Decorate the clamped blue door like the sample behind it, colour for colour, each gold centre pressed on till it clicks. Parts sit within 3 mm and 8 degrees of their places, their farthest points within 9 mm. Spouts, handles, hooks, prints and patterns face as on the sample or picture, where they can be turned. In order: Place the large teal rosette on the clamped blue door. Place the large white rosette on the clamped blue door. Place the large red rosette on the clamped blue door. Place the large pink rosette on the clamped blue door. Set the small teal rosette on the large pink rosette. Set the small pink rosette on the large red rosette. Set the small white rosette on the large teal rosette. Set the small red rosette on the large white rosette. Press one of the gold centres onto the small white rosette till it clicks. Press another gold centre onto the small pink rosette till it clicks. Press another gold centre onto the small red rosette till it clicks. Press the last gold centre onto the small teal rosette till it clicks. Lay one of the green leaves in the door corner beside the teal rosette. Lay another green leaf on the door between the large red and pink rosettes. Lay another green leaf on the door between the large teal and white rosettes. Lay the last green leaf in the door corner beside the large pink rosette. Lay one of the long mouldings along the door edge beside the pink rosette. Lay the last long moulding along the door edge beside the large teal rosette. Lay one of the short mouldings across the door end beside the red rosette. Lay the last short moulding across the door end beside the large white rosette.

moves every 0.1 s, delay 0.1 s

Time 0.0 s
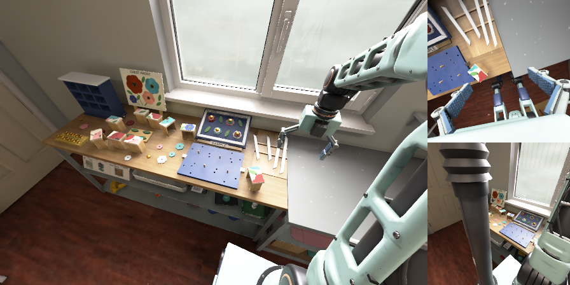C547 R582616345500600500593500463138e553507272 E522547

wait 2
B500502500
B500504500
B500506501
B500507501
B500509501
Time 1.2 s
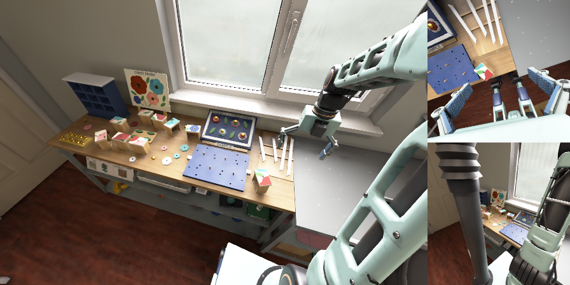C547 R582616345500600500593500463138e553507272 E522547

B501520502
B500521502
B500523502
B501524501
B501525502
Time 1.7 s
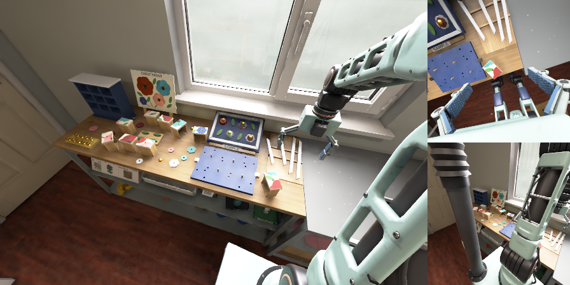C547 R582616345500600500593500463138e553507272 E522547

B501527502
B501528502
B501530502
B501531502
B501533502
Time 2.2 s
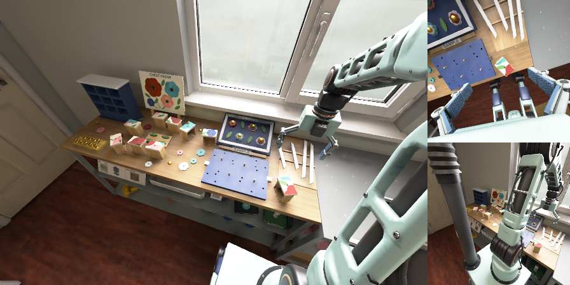C547 R582616345500600500593500463138e554507272 E522547

B500533503
B500534503
B501535503
B501536502
B501536502
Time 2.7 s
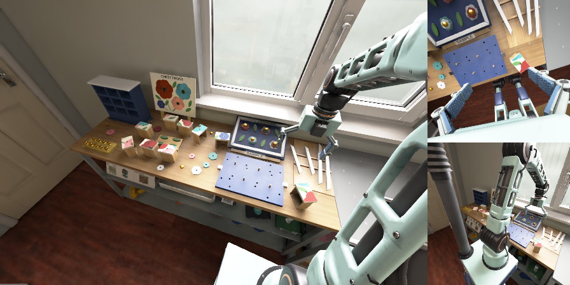C547 R582616345500600500593500463138e552507272 E522547

B501537503
B501538503
B501539503
B501539503
B501539503
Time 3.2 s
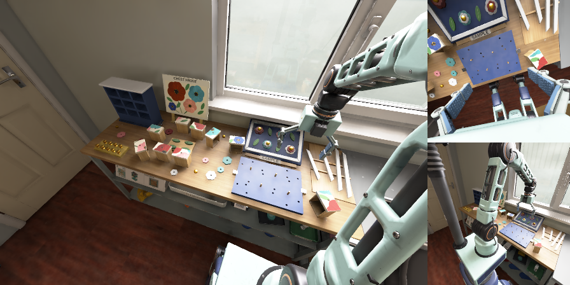C547 R582616345500600500593500463138e553507272 E522547

B501540503
B501540503
B501540503
B501540503
B501540503
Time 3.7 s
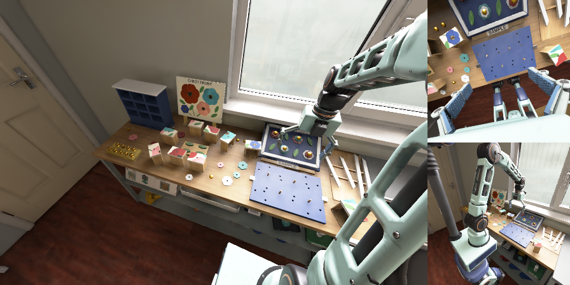C547 R582616345500600500593500463138e552507272 E522547

B501540503
B501540503
B501540503
B501539503
B501539503
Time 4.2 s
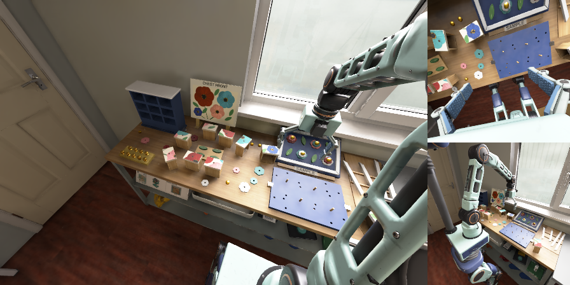C547 R582616345500600500593500463138e553507272 E522547

B501539503
B501538502
B501537502
B501536503
B501535503
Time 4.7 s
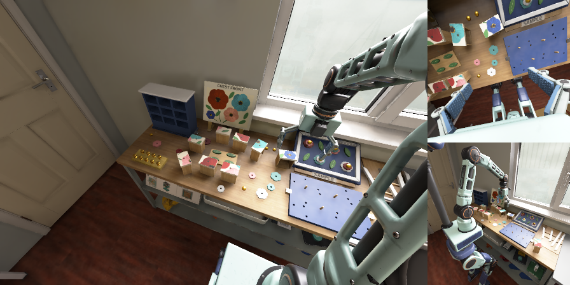C547 R582616345500600500593500463138e553507272 E522547

B501534503
B501533502
B501532502
B501532502
B501530503
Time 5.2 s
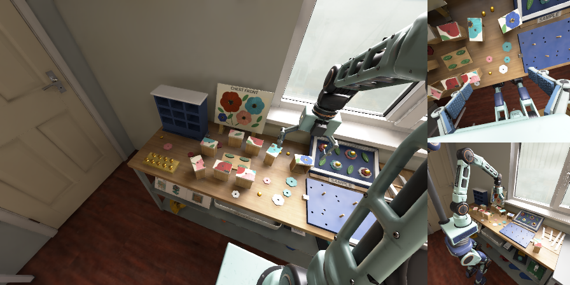C547 R582616345500600500593500463138e553507272 E522547

B501529502
B501527502
B501526502
B501524502
B500523502
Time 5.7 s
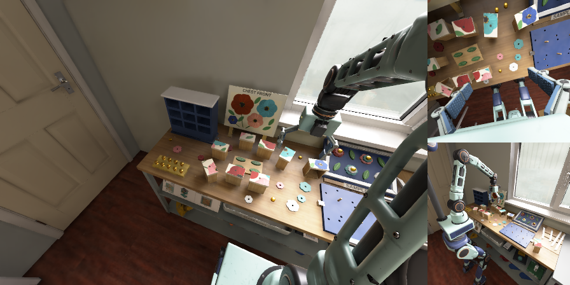C547 R582616345500600500593500463138e553507272 E522547

B500521502
B501520501
B501519501
B500517501
B500515501
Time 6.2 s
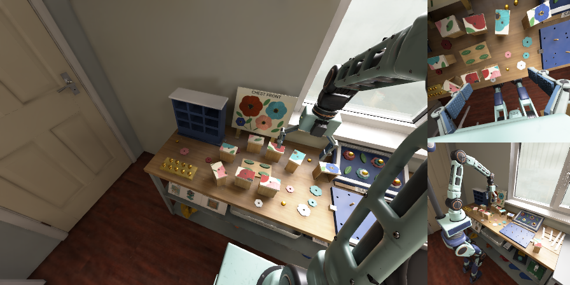C547 R582616345500600500593500463138e553507272 E522547

B500513501
B501511501
B501510501
B500508501
B500506500
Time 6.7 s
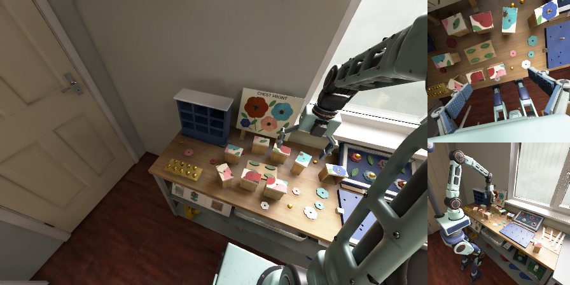C547 R582616345500600500593500463138e553507272 E522547

B500504500
hold
hold
hold
hold
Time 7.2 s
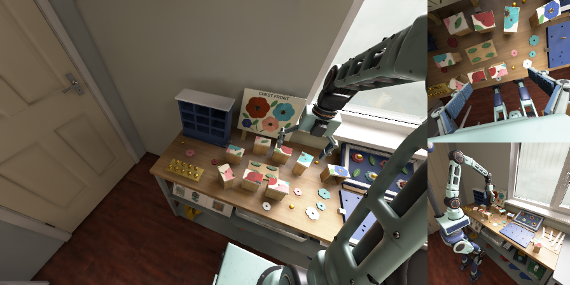C547 R582616345500600500593500463138e553507272 E522547

hold
E494501
E473506
E443514
E415521
E402524
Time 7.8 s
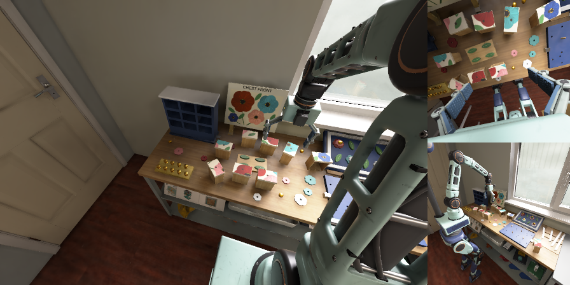C550 R558615359500600500598500482138e543506282 E511549

E411522
E439515
hold
hold
hold
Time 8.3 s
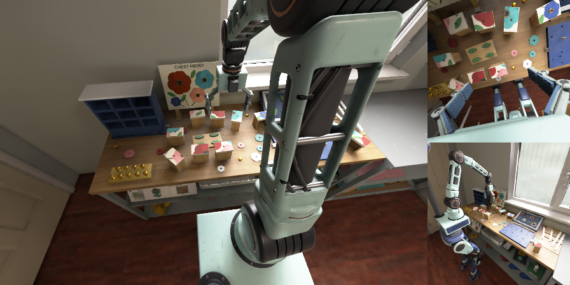C554 R514613371500600500599500514138e524504294 E492554

hold
hold
hold
R501490500
R504483501500500500490
R516494506
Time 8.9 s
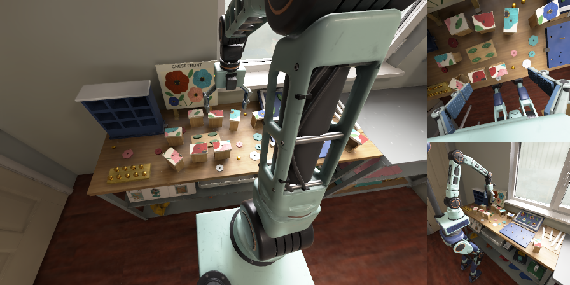C554 R514610372500600500599500514138e525503292 E492554

R528512512500500500481
R534527515
R533534514500500500488
R532536512
R531536512501500500487
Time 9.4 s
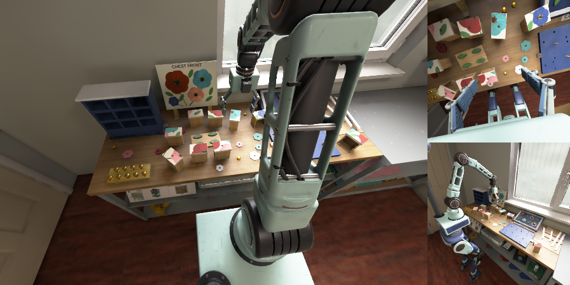C554 R531623379500600499599500514110e528508304 E492554

R531536513
R532536513501500500487
R532536513
R531536513501500499487
R531536512
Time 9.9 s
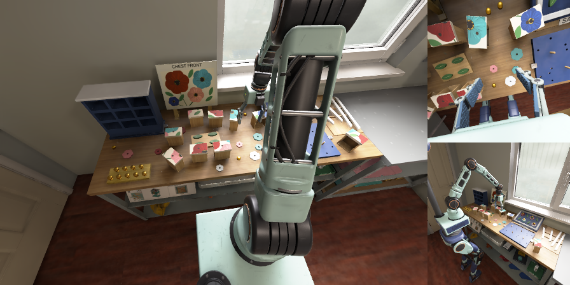C554 R550646386500600500599500514083e534518319 E492554

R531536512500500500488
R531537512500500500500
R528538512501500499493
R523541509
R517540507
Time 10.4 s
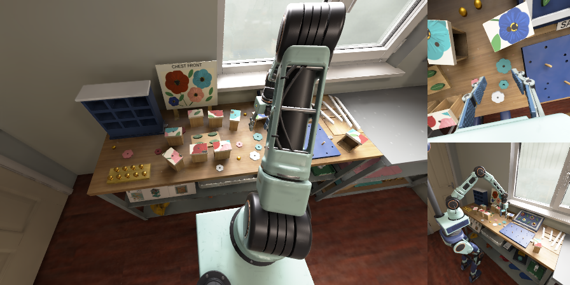C554 R564665392500600499599500515070e544533333 E492554

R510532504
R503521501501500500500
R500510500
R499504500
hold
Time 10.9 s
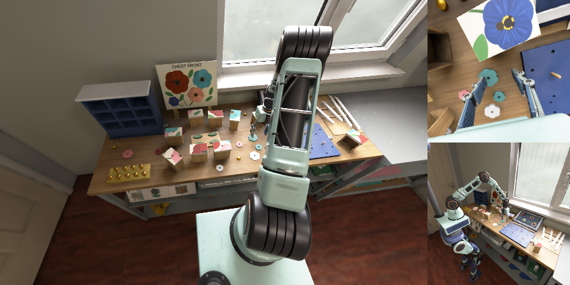C554 R566675393500600500599500515070e547540337 E492554

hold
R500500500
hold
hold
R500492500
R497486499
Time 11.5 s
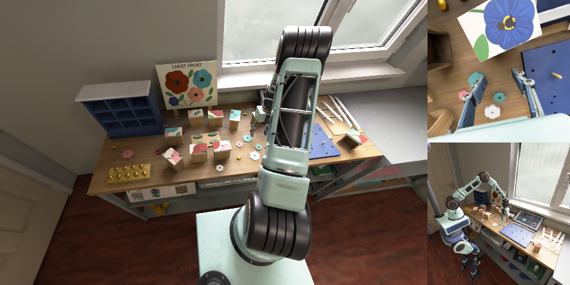C554 R566674393500600500599500515070e546539337 E492554

R484486496
R471492494
R467500494
R470507494
R482512495499500500500
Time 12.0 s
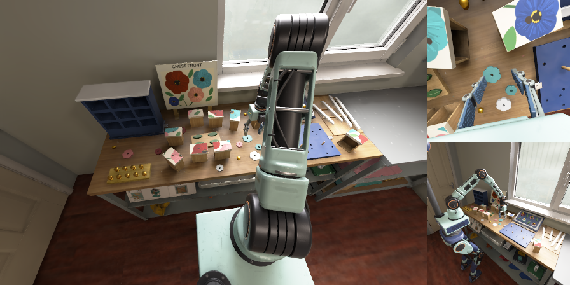C554 R553672390500600500599500515070e538535335 E492554

R494513499
R500509500
R500504500
hold
hold
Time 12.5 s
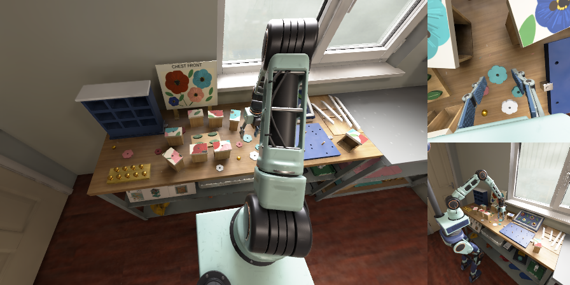C554 R551676390500600500599500515070e538537337 E492554

hold
R500501500
R499503500
R498505500
R497505500
R498505500
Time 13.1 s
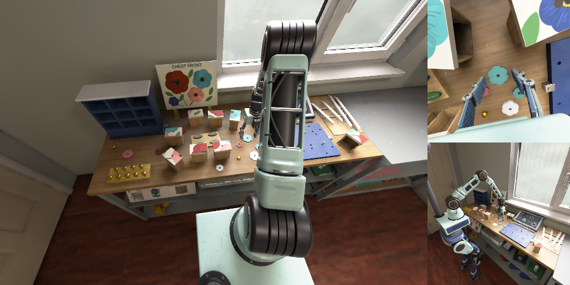C554 R550678390500600500599500515070e538538337 E492554

R499506499
R500506499
R500506500
R500505500
R500505500
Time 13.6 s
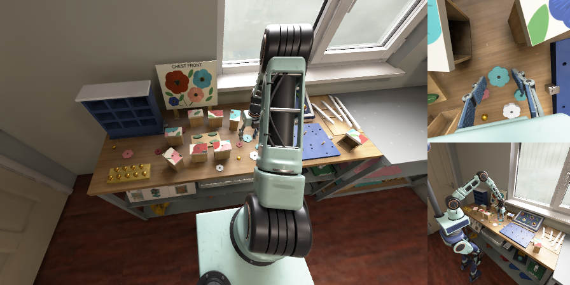C554 R550681390500600500599500515070e538540339 E492554

R500505500
R500500500
hold
hold
hold
hold
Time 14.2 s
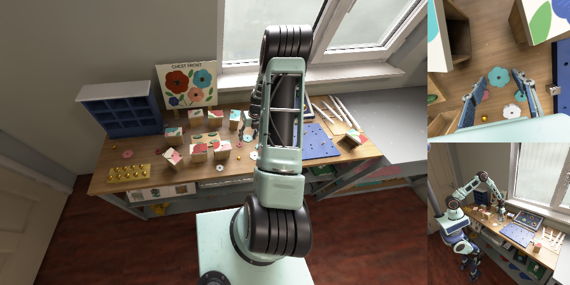C554 R550681389500600500599500515070e538540339 E492554

hold
R500499501
R500497501500500500490
R500497500500500500479
R500499500
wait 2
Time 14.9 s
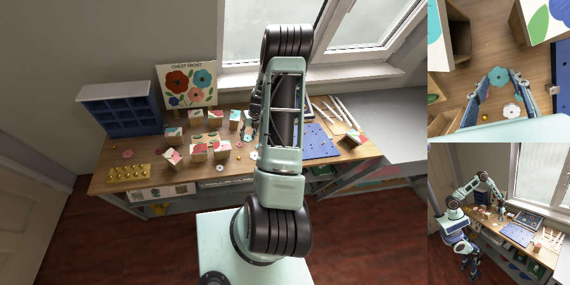C554 R550680390500600500599500515055e538540338 E492554

hold
R501490499
R505480499500501500490
R518474495500504500500
R532474492500507500500
R542478490500509501500
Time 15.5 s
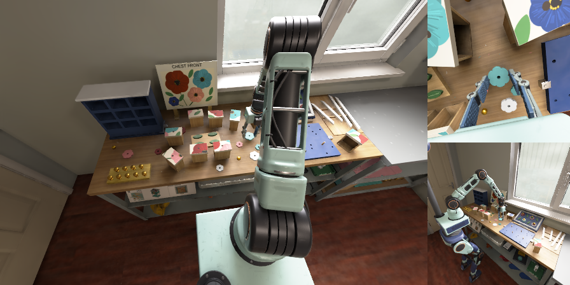C554 R556671388500600500599500511055e541533333 E492554

R547485488500510501500
R549489487500510500500
R550489488500510499500
R548490488499510499500
R548491488499510500500
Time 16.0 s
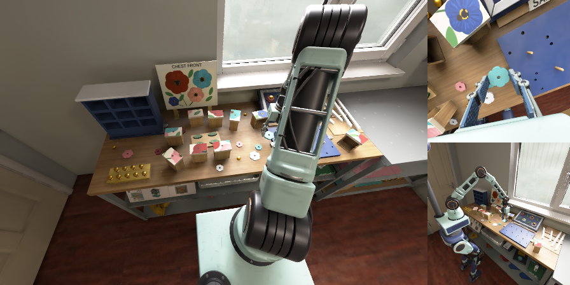C554 R582663382500600500600500492055e553530328 E492554

R548490488500510500500
R550489487500510499500
R549491487500510499500
R548494488500510500500
R543505490500509500500
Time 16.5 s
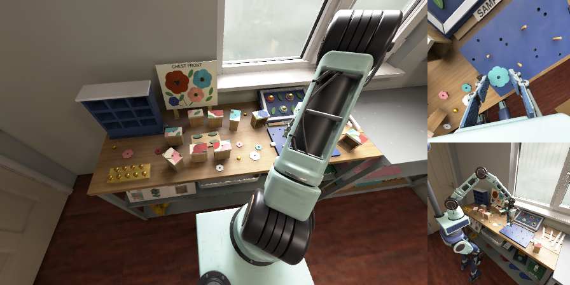C554 R611658375500600500596500471055e565532324 E492554

R536517491500508499500
R521522495
R506519498
R499511500
R499506500500500500500
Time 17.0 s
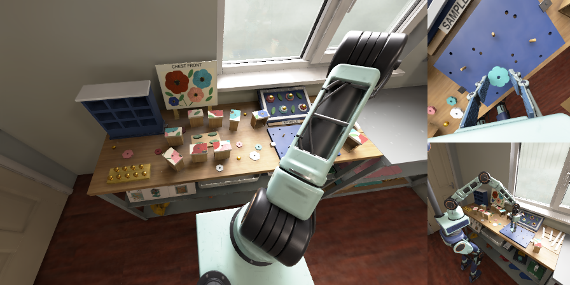C554 R621666372500600500593500464055e572539326 E492554

hold
hold
hold
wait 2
R499501500
R499503500
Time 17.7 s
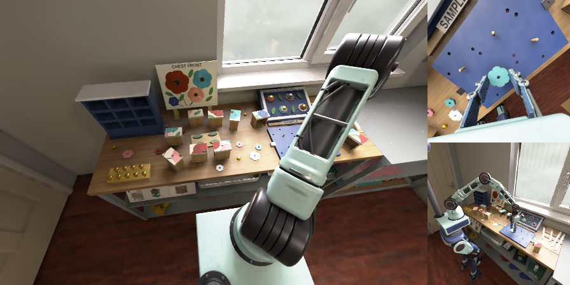C554 R621667372500600500593500464055e572540326 E492554

R499504500
R499505500
R499506500
R500506500
R500505500
